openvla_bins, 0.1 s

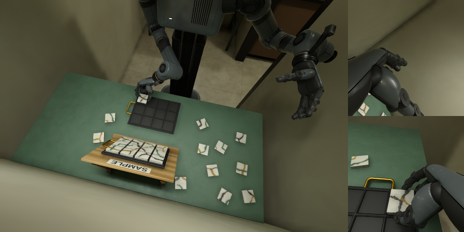R -169 -106 909, -21 77 60, -87 -42 24, 29, tips 17 16 124, 26 79 125, 6 45 64, -14 43 57. L 337 -56 462, -83 50 -26, -53 -84 9, 96, tips 17 13 122, 29 -106 123, 6 -107 125, -18 -107 121. Base. Camera 825, 5 -42 -91

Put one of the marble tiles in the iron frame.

127 129 129 132 131 127 38 127 125 128 128 131 129 128 128 128 128 128 128 128 128 128 128 128 128 255 128 128 128 128 128 128 128 128 128 128 128 128 128 128 128
